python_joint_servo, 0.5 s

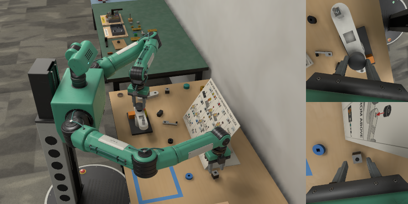R joints 97 34 -99 68 -83 87 -79, 736 -275 62, 1 0 -100, 93 38 1, 51. L joints 108 34 -86 136 111 -90 -3, 342 97 153, 1 2 -100, -96 26 0, 45. Torso joints 492. Base. Camera 497 -1443 1325, -4 80 -60, 100 5 -1
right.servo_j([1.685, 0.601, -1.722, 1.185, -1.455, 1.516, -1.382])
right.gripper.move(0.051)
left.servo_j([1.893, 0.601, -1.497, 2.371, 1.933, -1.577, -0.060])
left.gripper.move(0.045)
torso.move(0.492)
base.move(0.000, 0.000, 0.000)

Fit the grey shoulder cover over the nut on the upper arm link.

left.servo_j([1.870, 0.600, -1.516, 2.384, 1.895, -1.565, -0.052])
left.gripper.move(0.035)
